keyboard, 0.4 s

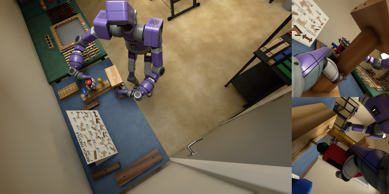R -513 1126 528, 36 4 -93, 93 0 37, 12, tips 13 26 123, 20 61 128, 5 47 123, -12 49 121. L -325 1197 590, -50 16 85, 86 13 49, 13, tips 15 -24 124, 21 -53 126, 5 -52 126, -12 -51 119. Base. Camera 2111, -6 93 36, 100 6 0

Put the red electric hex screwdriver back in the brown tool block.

R> f1 z10 thumb 0 -6 0 index 0 8 -1 middle 0 9 1 ring 0 9 0 L> x13
